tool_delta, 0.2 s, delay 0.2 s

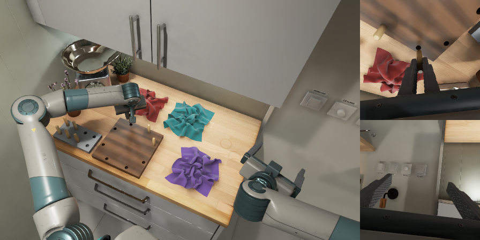R 341 691 393, 56 47 68, -77 0 64, 128. L -174 998 776, -13 94 32, -93 -1 -36, 13. Base. Camera 1092, 5 79 61, 100 -6 0

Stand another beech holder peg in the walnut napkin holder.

R500500500500500500500 L503500509501500500487 B500500500
